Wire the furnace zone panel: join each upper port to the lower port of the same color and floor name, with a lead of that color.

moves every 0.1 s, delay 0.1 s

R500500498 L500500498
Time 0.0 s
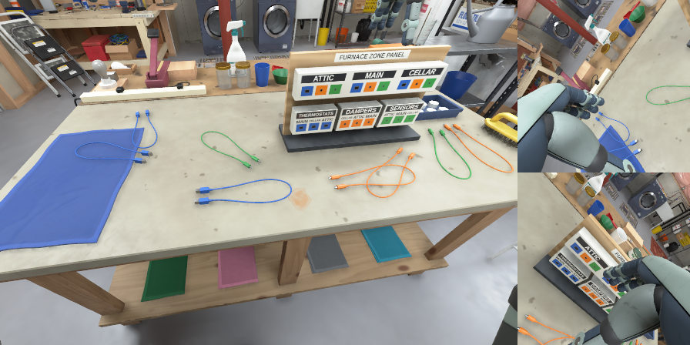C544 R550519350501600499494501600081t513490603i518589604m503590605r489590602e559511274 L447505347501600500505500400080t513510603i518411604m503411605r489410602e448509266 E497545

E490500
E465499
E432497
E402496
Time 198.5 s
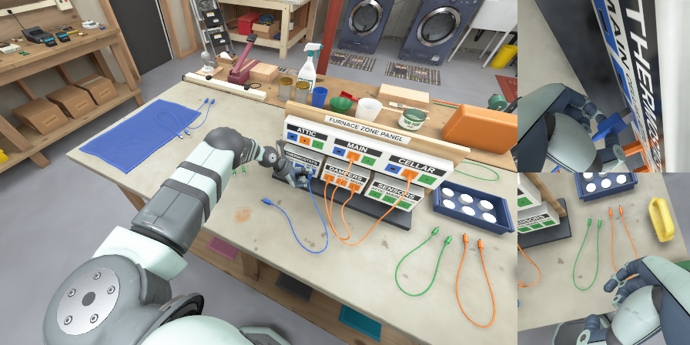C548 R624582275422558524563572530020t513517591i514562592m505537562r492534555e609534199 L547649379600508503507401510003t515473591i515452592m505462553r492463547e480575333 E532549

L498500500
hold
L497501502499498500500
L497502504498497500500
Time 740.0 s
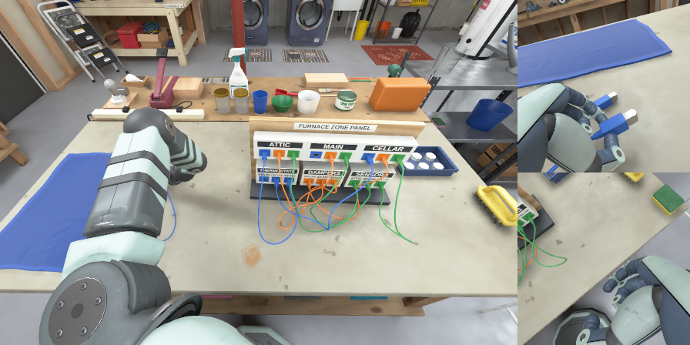C548 R623581277422558524562572531019t514517591i514561592m505536562r492534556e603526199 L407661384483582555595500530004t514474590i516452592m505462553r491465548e445565335 E531549

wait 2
L502496498t501493497i501507496r500499500
L505493496t501492497i501508496r500499499
L509489493500500498500
L512486489500500496500t502491496i502509495
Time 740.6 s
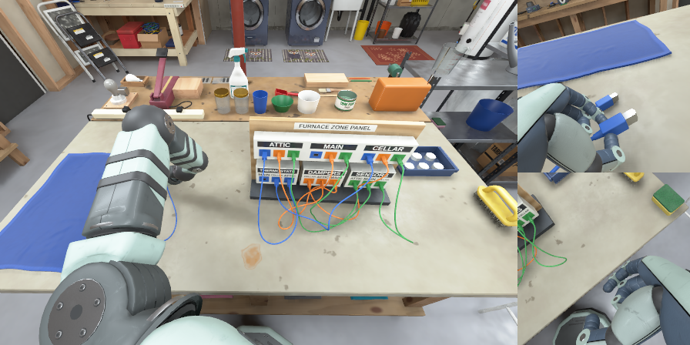C548 R623581277422558524562572531019t514517591i514561592m505536562r492534556e604526198 L409659383483582555596500530004t514474591i515452592m505462553r491464547e445564334 E531549

L512483484500501494500
L512483480500502490500
L510484476500503486500
L508486473501504484500t501490496m500500499
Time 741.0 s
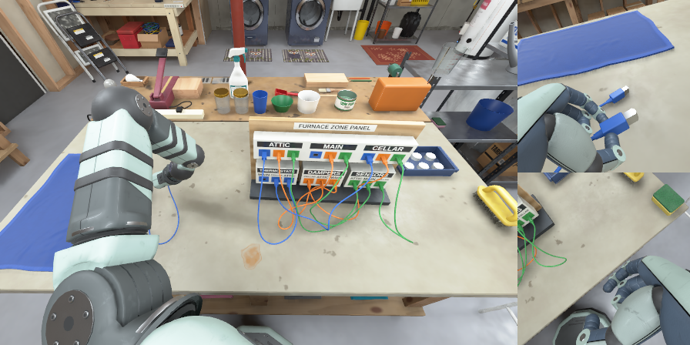C548 R622581277422558524562572531019t514517591i514561592m505536562r492534556e603526198 L415652376495583556595488527003t515474591i516453592m505462553r491464547e439553331 E531549

L507487472501504482500t501491496
L508488473500504482500
L511488476500504482500e465483468
L514488480500503482500e479479471
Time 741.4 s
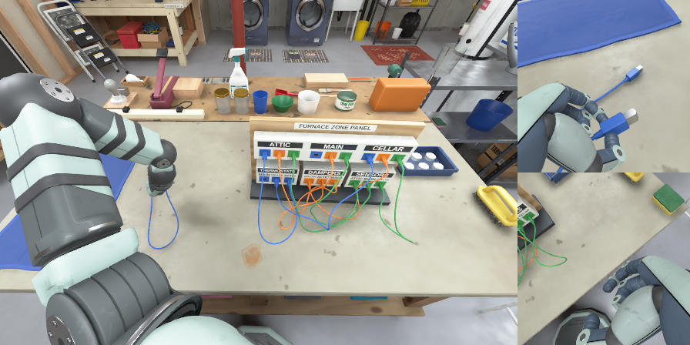C548 R623580277422558524562572531019t514517591i514561592m505536562r492534556e604526199 L420647365520580556590462521003t515474591i516453592m505462552r491464547e420542318 E531549

L516488483500503482500e491476476
L517488486500504482500e498477480
L518488488501504482500e501480483
L518488489501504482500e502483485
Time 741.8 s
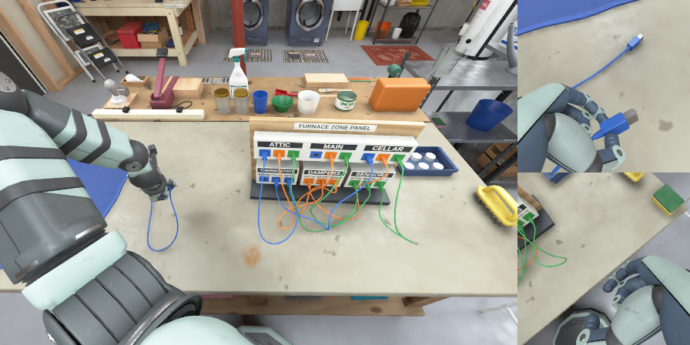C548 R623581277422558524562572531019t514517591i514561592m505536562r492534556e604526199 L428642358544571555578439516003t515474591i516453592m505462552r491464547e414532307 E531549

L518488490500504481500e504486489
L519488490500504481500e505489493
L520488491500504482500t501490496i501510494e504493496
L522489493501504482500t501491497i501509495e502497498
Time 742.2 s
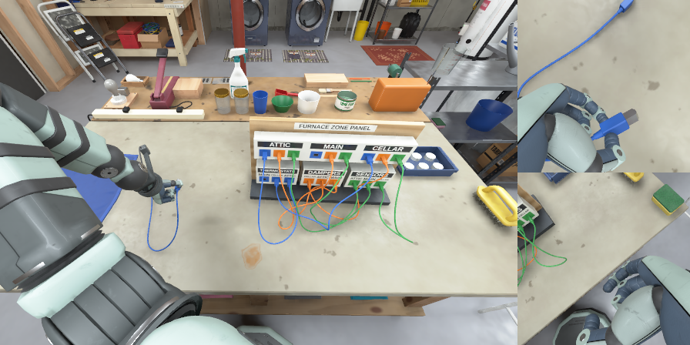C548 R623581277422558524562572531019t514517591i514561592m505536562r492534556e604526199 L437636354565555552559420511003t515474591i516453592m505462552r491464547e415526302 E531549

L524489497501504481500e502501502
L525489500500504481500e503504507
L527489504500504482500e503507511
L530490506501504482500e503510514
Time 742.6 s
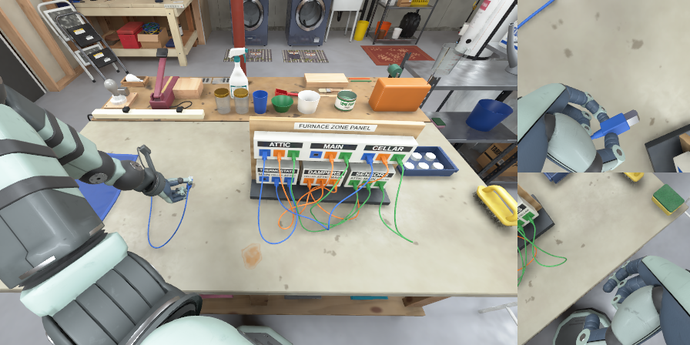C548 R623581277422558524562572531019t514517591i514561592m505536562r492534556e604526199 L449630353581534548535407508003t515473591i517452593m505462552r491464547e417525303 E531549

L530491507501503482500e503513516
L530493506500503483500e504515518
L529500505500503486500e503519519
L527507505501502490500
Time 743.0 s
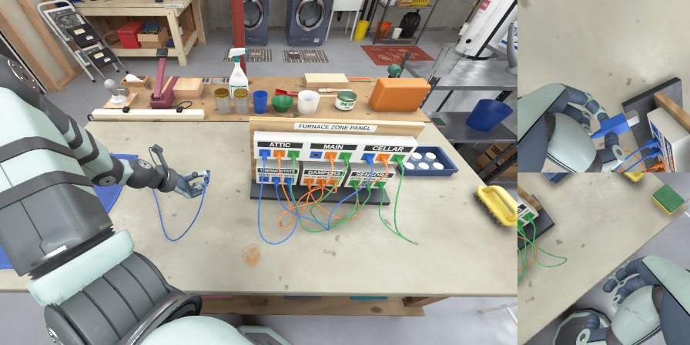C548 R623581277422558524562572531019t514517591i514561592m505536562r492534556e604526199 L463627356589512543510401506003t515473591i517452593m505462552r491464547e418530309 E531549

L525516504501502494500
L524523503500501497500
L523527503
L523526503500500500500t502490495i500510493
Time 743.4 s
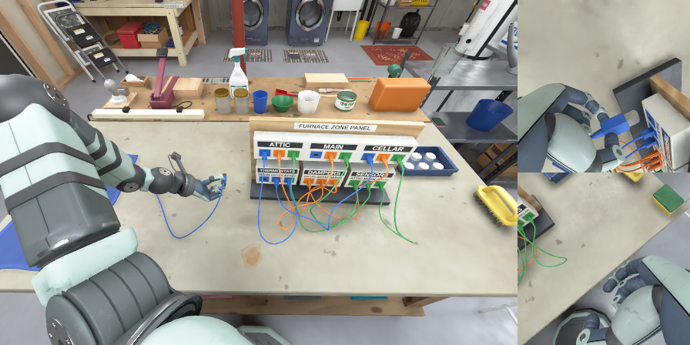C548 R623581277422558524562572531019t514517591i514561592m505536562r492534556e604526199 L474634358591504542502400505003t515473591i517452593m505462552r491464547e417541316 E531549

L525523501t503488494i501512492
L526519500t501486492i501514491
L526515499t501484491i502515490
L527511499t501485492i503514491
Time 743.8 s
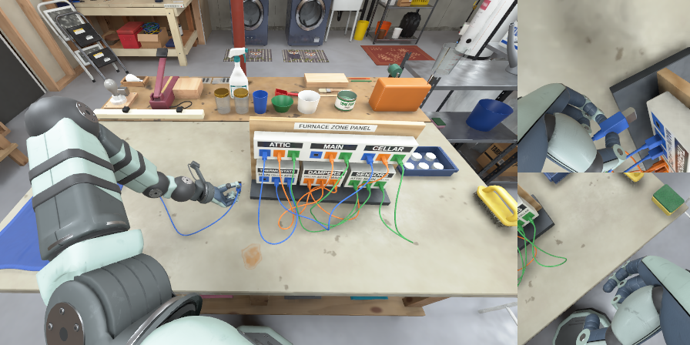C548 R623581277422558524562572531019t514517591i514561592m505536562r492534556e604526199 L485644360591504542502400505003t516473591i515452592m505462552r491464547e418553322 E531549

L526507500t500490495i502510494r500499499
L523506500t500491496i501509495
L520505501
L518503502
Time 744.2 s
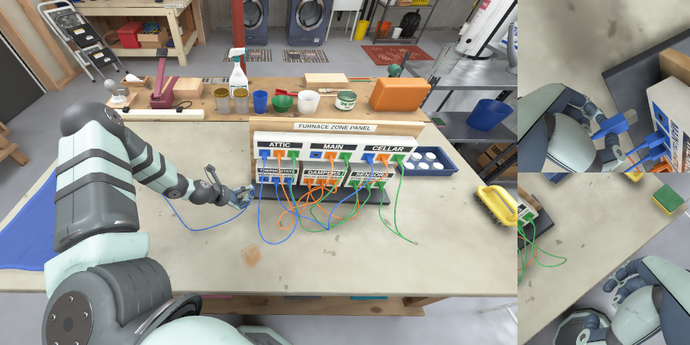C548 R623581277422558524562572531019t514517591i514561592m505536562r492534556e603526199 L496648360591504542502400505003t515473591i515452592m505462552r491463546e425558328 E531549

L514501502
L511501502
L508500501
L505500500
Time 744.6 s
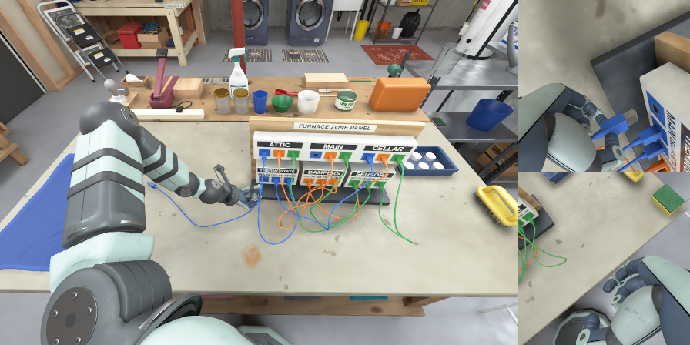C548 R623581277422558524562572531019t514517591i514561592m505536562r492534556e603526199 L502649362591504542502400505003t515473591i515452592m505462552r491463546e431559330 E531549

L502500499
L500500499
hold
hold
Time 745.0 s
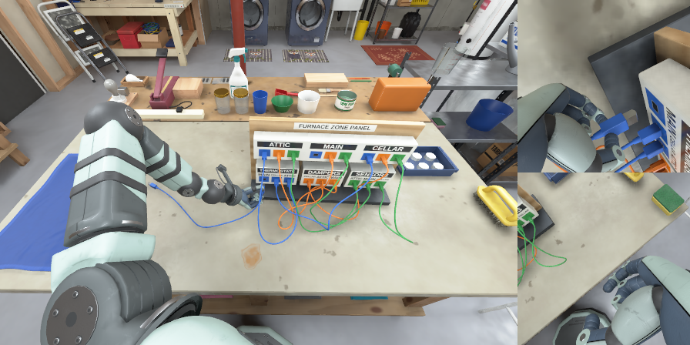C548 R623581277422558524562572531019t514517591i514561592m505536562r492534556e603526199 L503649362591504542502400505003t515473591i515452592m505462552r491463546e432560331 E531549

hold
hold
hold
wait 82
L500499501501500500500
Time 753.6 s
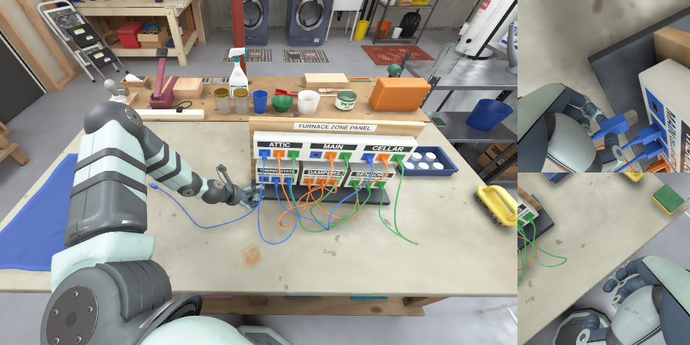C548 R623581277422558524562572531019t514517591i514561592m505536562r492534556e603526199 L503649362591504542502400505003t514473591i515452593m505462552r491463546e432560331 E531549

L501499503502498501500
L502500503503497501500
L502500503503498501500
L501500504502499501500
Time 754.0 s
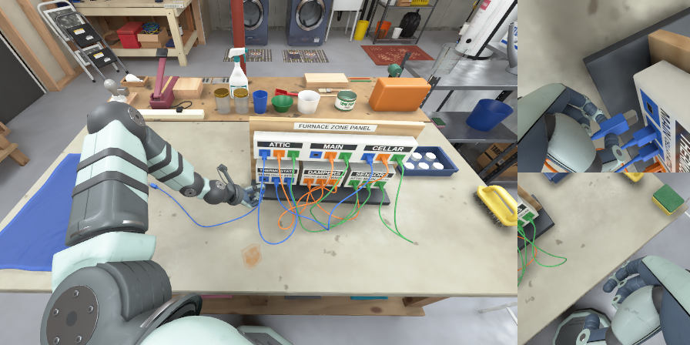C548 R623581277422558524562572531019t514517591i514561592m505536562r492534556e603526199 L504649363590504544503400502003t514473591i515452593m505462552r491463546e433560331 E531549

L500500505501499501500
L500499505
L500499504
L499499503
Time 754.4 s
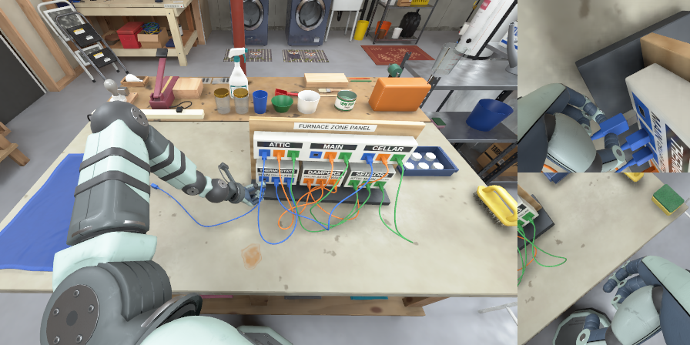C548 R623581277422558524562572531019t514517591i514561592m505536562r492534556e603526199 L505649366589504545504400501003t514473591i515452593m505462552r491463546e434560332 E531549

L499499503
L499499502
L499499501
L500499501
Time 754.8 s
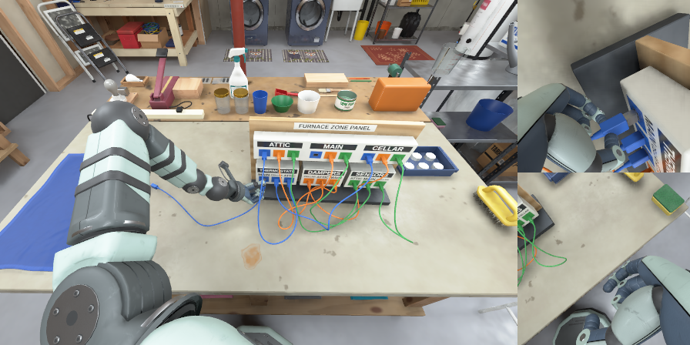C548 R623581277422558524562572531019t514517591i514561592m505536562r492534556e603526199 L504649367589504545504400501003t514473591i515452593m505462552r491463546e434560332 E531549

L500500502
L500500502
L500499502
L500499503t501489495i502511494r500501501
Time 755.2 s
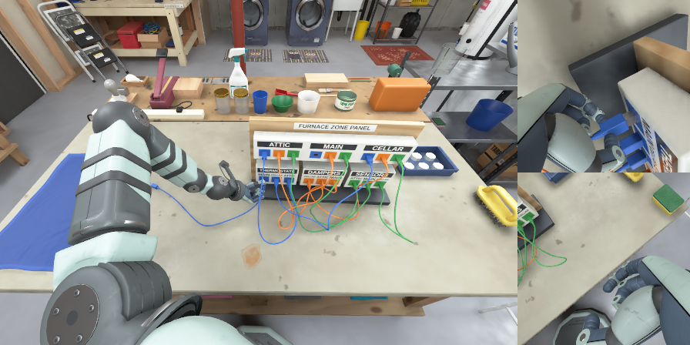C548 R623581277422558524562572531019t514517591i514561592m505536562r492534556e603526199 L505649368589504545504400501003t514473591i515452593m505462552r491463546e435560332 E531549

L499499499t502487493i503513492
hold
Lt502487493
hold
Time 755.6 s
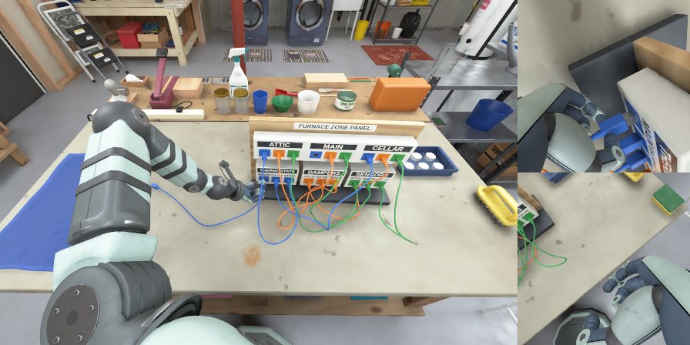C548 R623581277422558524562572531019t514517591i514561592m505536562r492534556e603526199 L505649368589504545504400501003t514473591i515452593m505462552r491464547e435560332 E531549

hold
hold
L500500500t501490495i502510494
L501500500500501501500t501491496
L501500500
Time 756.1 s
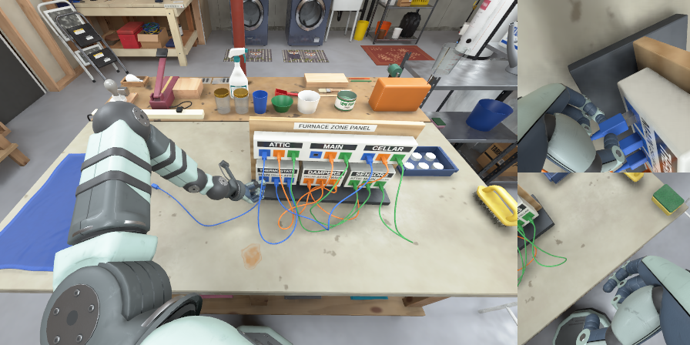C548 R623581277422558524562572531019t514517591i514561592m505536562r492534556e603526199 L505649368589504545504400501003t514473591i515452593m505462552r491464547e435560332 E531549

L500501500
L498500500
L497498500
L496497500t502490495
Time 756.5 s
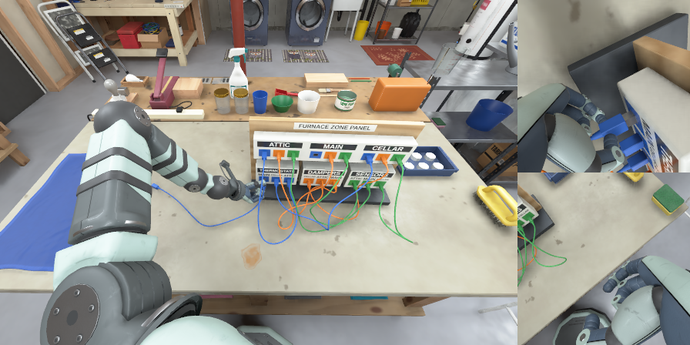C548 R623581277422558524562572531019t514517591i514561592m505536562r492534556e603526199 L505650368589505545505400501003t513473591i515452593m505462552r491464547e435560332 E531549

L497497501t502488494i502512493
L499497501t502486493i503513491
Lt502485492i502515490
L502498500t503484491i502516489
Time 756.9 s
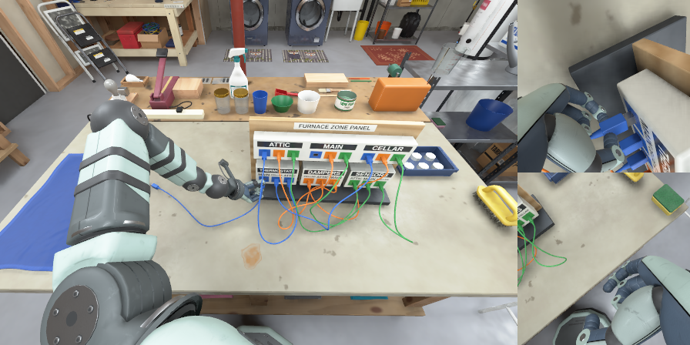C548 R623581277422558524562572531019t514517591i514561592m505536562r492534556e603526199 L504649368589505545505400501003t514473591i516452593m505462552r491464547e435559332 E531549

L502499500t503482490i503518488
L502501500
hold
hold
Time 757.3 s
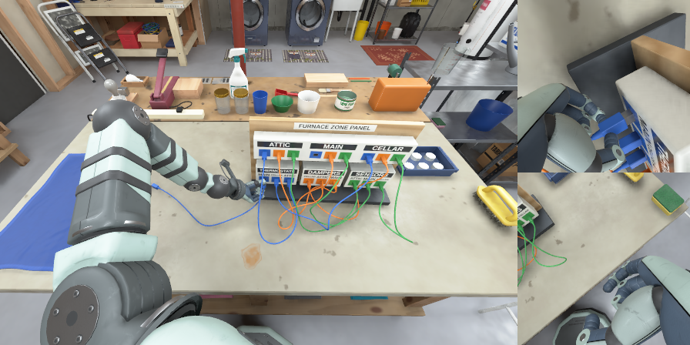C548 R623581277422558524562572531019t514517591i514561592m505536562r492534556e603526199 L505649368589505545505400501003t514473591i516452593m505462552r491464547e435560332 E531549

L498500501
hold
L498499500
hold
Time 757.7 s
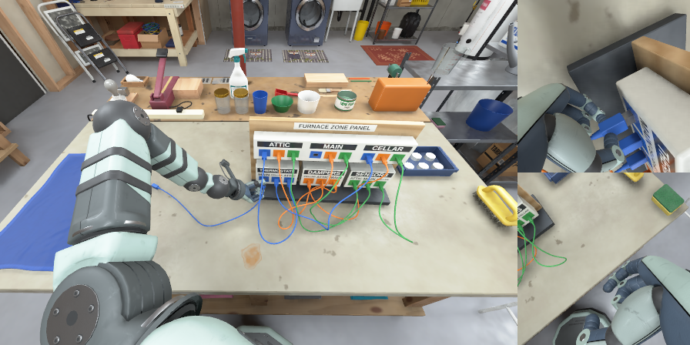C548 R623581277422558524562572531019t514517591i514561592m505536562r492534556e603526199 L505649369589505545505400501003t514473591i516452593m505462552r491464547e435560332 E531549

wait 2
L499499501
L499500502500500501500
L499500504
L500499505
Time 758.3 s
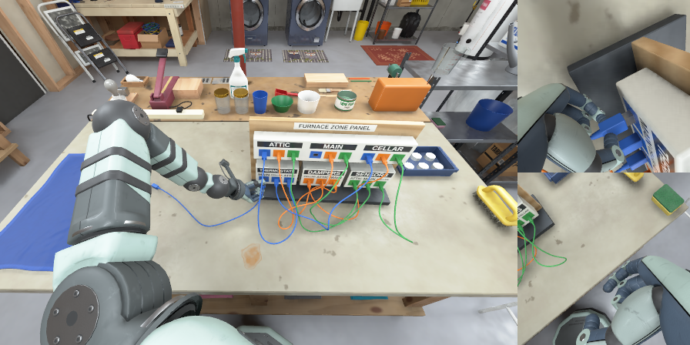C548 R623581277422558524562572531019t514517591i514561592m505536562r492534556e603526199 L505649369589506545506400501003t514473591i516452593m505462552r491464547e435559332 E531549

L499500499
L499499499
hold
L499499500
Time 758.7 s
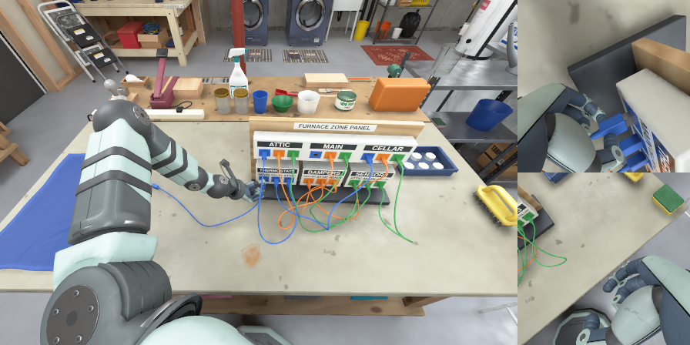C548 R623581277422558524562572531019t514517591i514561592m505536562r492534556e603526199 L505649369589506545506400501003t514473591i516452593m505462552r491464547e435559332 E531549

hold
hold
hold
hold
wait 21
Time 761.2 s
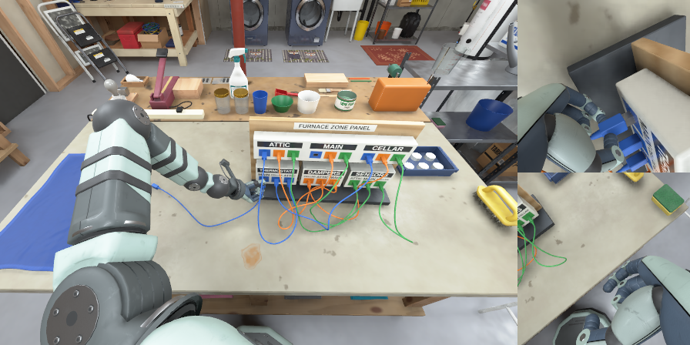C548 R623581277422558524562572531019t514517591i514561592m505536562r492534556e603526199 L504649369589506545506400501003t514473591i516452593m505462552r491464547e435559332 E531549

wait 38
Lt503479488i504520485
L500499503499499500500t505472480i506526477m500500501
L500498506498498500500t506472478i507526475
L500498507497499501500t506471478i507527475
L500498506496500501500
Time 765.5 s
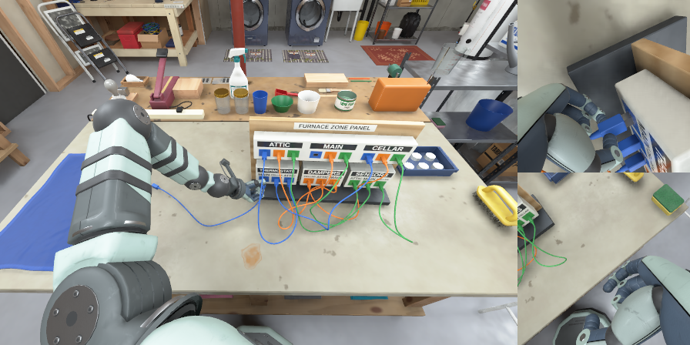C548 R623581277422558524562572531019t514517591i514561592m505536562r492534556e603526199 L505649370589507546506400503002t513472591i515452593m505462553r491464547e436559332 E531549

L499498506496499500500
L499498507496499500500
L500497508495499500500
L500497509496499500500i508529473m500500499
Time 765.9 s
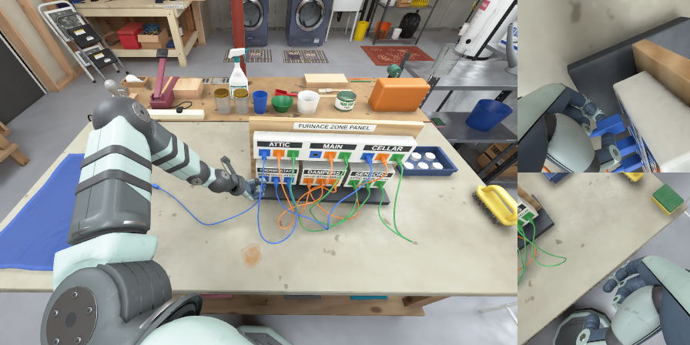C548 R623581277422558524562572531019t514517591i514561592m505536562r492534556e603526200 L505649371588511545507401510001t512471590i515451594m505462553r491464547e436558333 E531549

L499498508497499500500
L498498508
L498498509
L498497509500500501500
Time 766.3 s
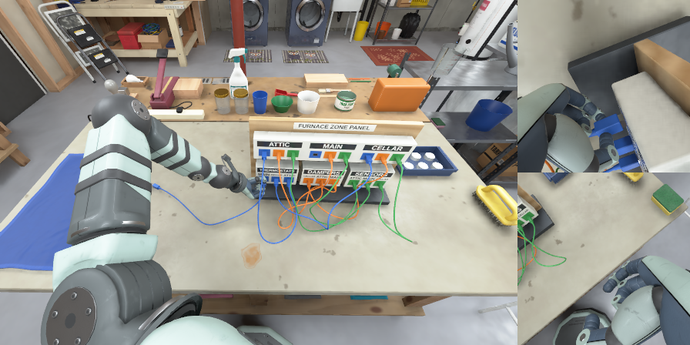C548 R623581277422558524562572531019t514517591i514561592m505536562r492534556e603526200 L505649372588513545507401516001t510469589i515450594m505462552r491464547e436557333 E531549

L498497509
L499498509
L500499510
hold
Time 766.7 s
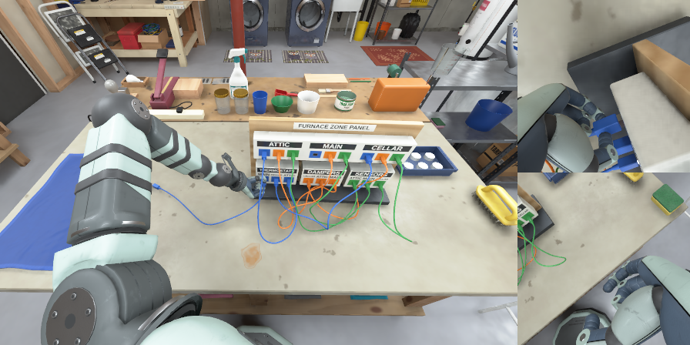C548 R623581277422558524562572531019t514517591i514561592m505536562r492534556e603526200 L505648372588514545507402517000t510469589i515450594m505462552r491464547e437556333 E531549

L499499509
hold
hold
hold
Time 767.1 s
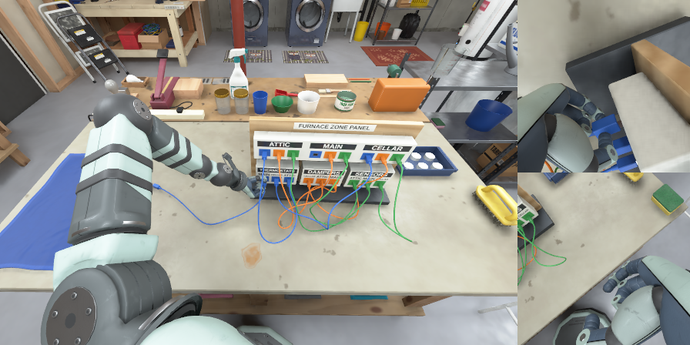C548 R623581278422558524562572531019t514517591i514561592m505536562r492534556e604526201 L505649373588514545507402517000t510469589i515450594m505462552r491464547e437557333 E531549

L499500503500500500500
L499499504t508477484i507528476
L500499503t508479486i507527479
L500499502500499500500t507481488i506525481
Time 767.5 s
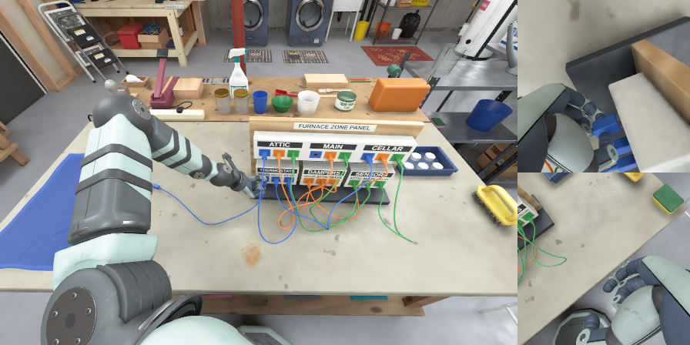C548 R623581277422558524562572531019t514517591i514561592m505536562r492534556e604526200 L505649372588514544507402517000t510469589i515450594m505462552r491464547e437556332 E531549

L500499498i506524482
L499499494501500500500t506482489i505523483
L499499491502501500500t506482489i505522484
L498500487504501500500t505483490i505520486
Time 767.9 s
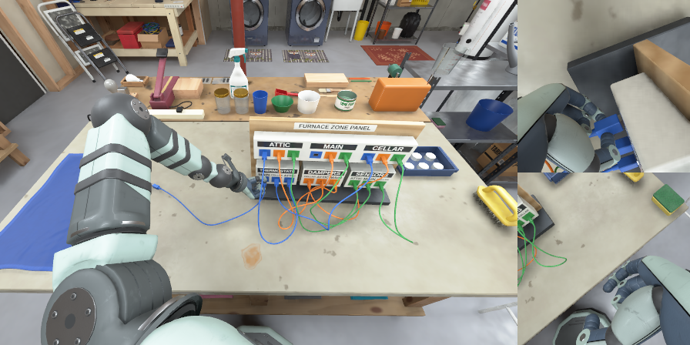C548 R623581277422558524562572531019t514517591i514561592m505536562r492534556e604526199 L505649371588514545507402517001t512470590i515451594m505462552r491464547e437556331 E531549

L498501482509501500500t504482489i504521485
L497502479511501500500
L497501485507500500500
L498500494503500500500i504520486
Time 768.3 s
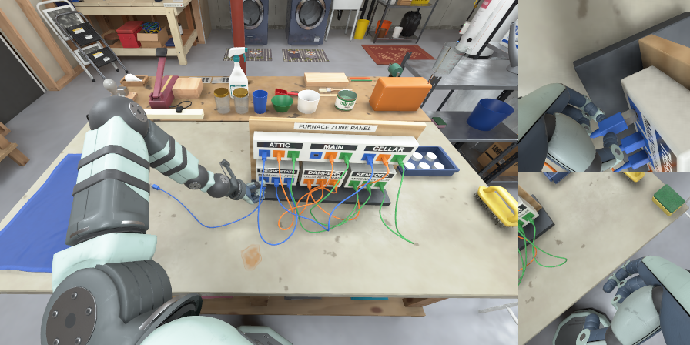C549 R622581276422558523562572531019t514517591i514561592m505536562r492534556e603526197 L505649366589509545507400507002t514472591i515452593m505462552r491464547e435558330 E531549

Lt503485492i503516489
L500501501t502490495i502512493r500499499
hold
Lt502490495
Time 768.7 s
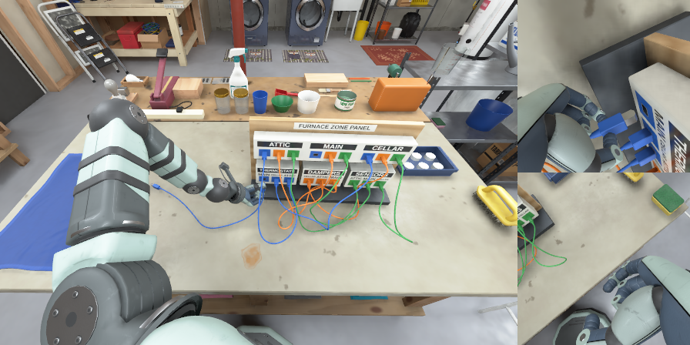C548 R623581277422558524562572531019t514517591i514561592m505536562r492534556e603526199 L505649365589507546507400502002t513472591i516452593m505462552r491464547e435559331 E531549

Li502511493
hold
Re507508502
Re511513503
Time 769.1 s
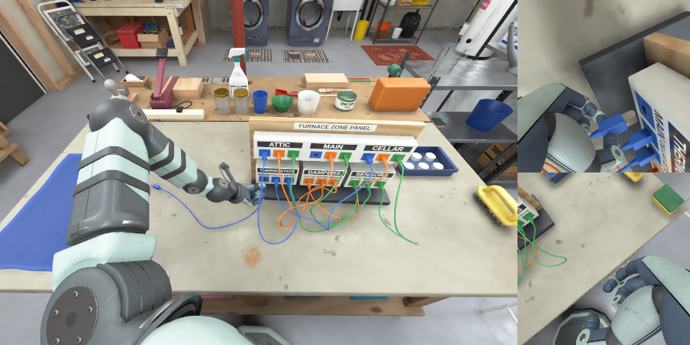C548 R623581277422558524562572531019t514517591i514561592m505536562r492534556e603526199 L505649365589507546507400502002t513472591i515452593m505462552r491463546e435559332 E531549

Re511513503
Re510512504
Re509513504
Rt500501500i500499500e508513505
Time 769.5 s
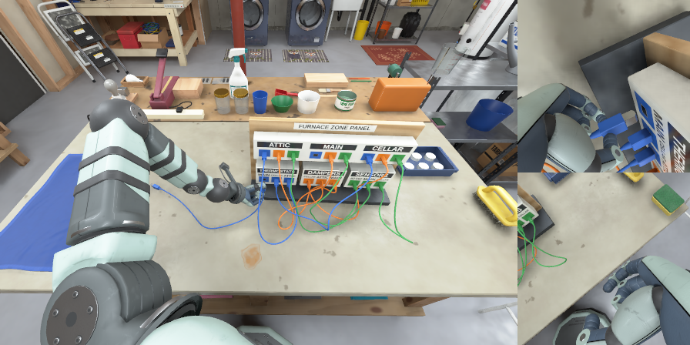C548 R623581277422558524562572531019t514517591i514561592m505536562r492534556e608532199 L505650365589507546507400503002t513472591i515452593m505462552r491463546e434559331 E531549

R495499501t500504500i500495500
R492499507502501499500t501508500
R485499515503501497500t500504500i500495500
R477499522505502496500t500502500i500495500
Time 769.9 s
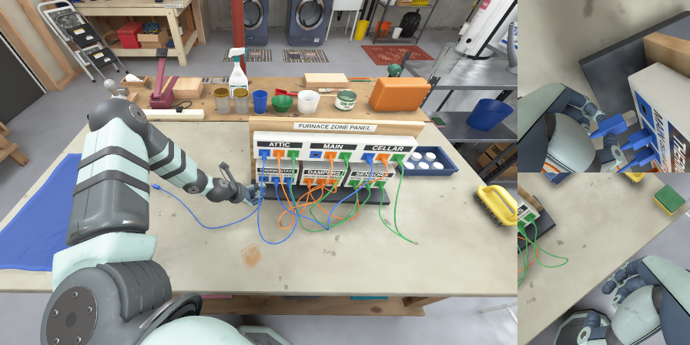C548 R621580278422558525563571531014t514521591i514558592m505536562r492534556e610535199 L505649365589507546507400503002t513472591i515452593m505462552r491463546e434558331 E531549

R470499529507503495500t500501500i501495500
R466498534508503494500t500502500
R464498536508503493500t500503500
R463499537508504493500t500503500e501497517
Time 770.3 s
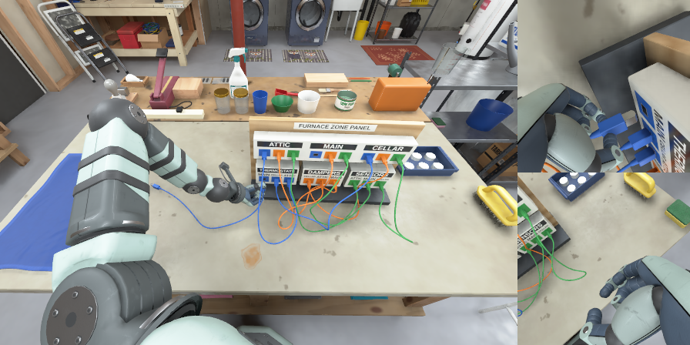C548 R609580291428561533569563535008t514524591i515552592m505536562r492534556e611537199 L505649365589507546507400503002t513472591i515452593m505462552r491463546e434559331 E531549

R464499537509504494500t500501499i500497499
R464499537509503494500t500499500i499500500
R464498537509503493500t500501500
R463498537509504493500i500501500
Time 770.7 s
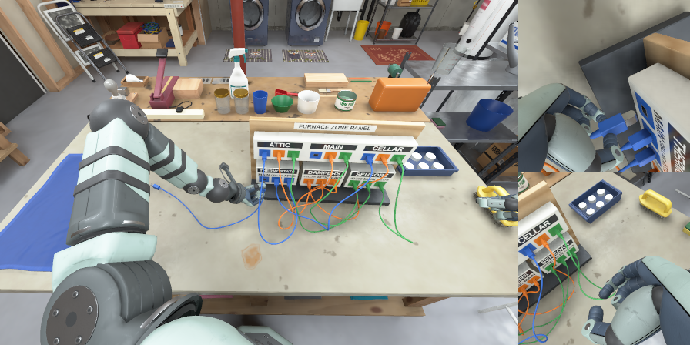C548 R593581308436563544577551539005t514526590i515551592m505536562r492534556e610534208 L505650365589507546507400503002t513472591i515452593m505462552r491463546e435559331 E531549

R463499536508504494500
R463499537508503494500
R465499537509503493500
R465499536509504493500
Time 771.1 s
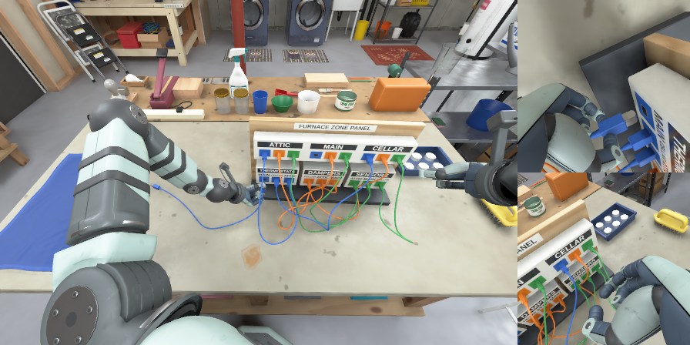C548 R577581325444562555583538540005t514527591i515552592m505536562r492534556e603527224 L505650365589507546507400503002t513472591i515452593m505462552r491463546e435559331 E531549

R464499536509504493500e470495545
R464499536509503493500
R464499536508503494500
R465499536508504494500
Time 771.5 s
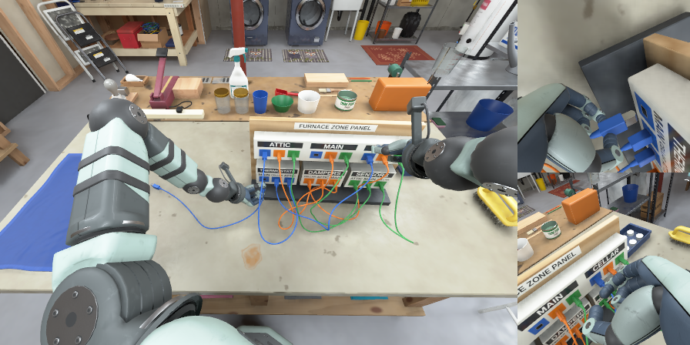C549 R561580342454560566588524540005t514527591i515552592m505536562r492534556e590524243 L505649365589507546507400503002t513472591i515452593m505462552r491463546e435559331 E531549

R464499536509504493500
R464499536509503493500
R467501534508503494500
R471503532507503495500
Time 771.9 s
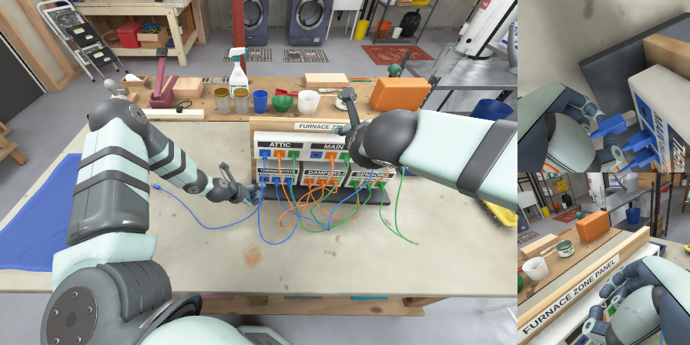C549 R545580359463555575592510538005t514527591i515552592m505536562r492534556e569526260 L505649365589507546507400503002t513472591i515452593m505462552r491463546e435558331 E531549

R478506528506502496500e468525526
R485510523505502497500e477527522
R493515517503501498500
R498519512
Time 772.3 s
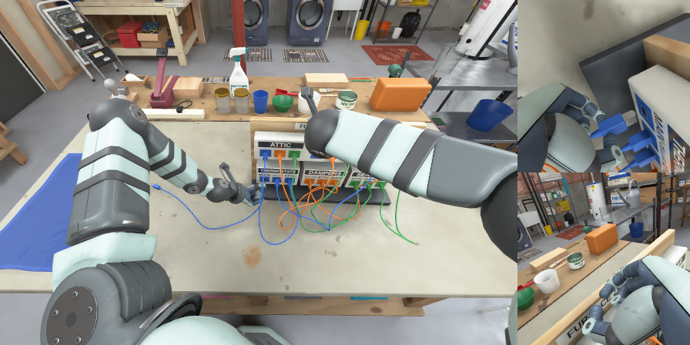C549 R535583373469550581594501535005t514527591i515552592m505536562r492534556e555535270 L505649364589507546507400503002t513472591i515452593m505462552r491463546e435559331 E531549

R500520508e500523511
R501519504e506524511
R502517501e506520508
R501515499e503515506
